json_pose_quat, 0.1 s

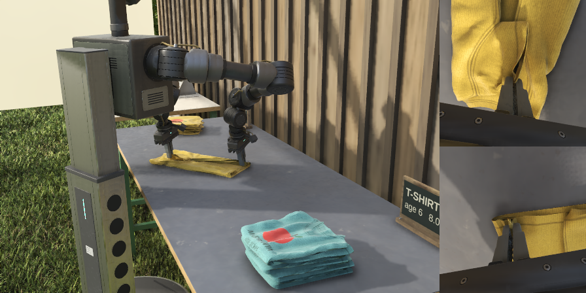R 441 -232 25, 24 4 -97, -95 -18 -24, 4. L 297 59 37, 17 4 -98, -97 -17 -18, 3. Base. Camera -1005 -1460 673, 70 65 -29, 68 -74 -3
{"right": {"position": [0.441, -0.232, 0.025], "rotation": [0.093, -0.764, 0.634, -0.079], "gripper": 0.004}, "left": {"position": [0.297, 0.059, 0.037], "rotation": [0.069, -0.763, 0.640, -0.055], "gripper": 0.003}, "base": [0.000, 0.000, 0.000]}

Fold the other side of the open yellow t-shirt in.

{"right": {"rotation": [0.087, -0.764, 0.635, -0.072], "gripper": 0.001}, "left": {"rotation": [0.064, -0.764, 0.641, -0.052], "gripper": 0.001}}
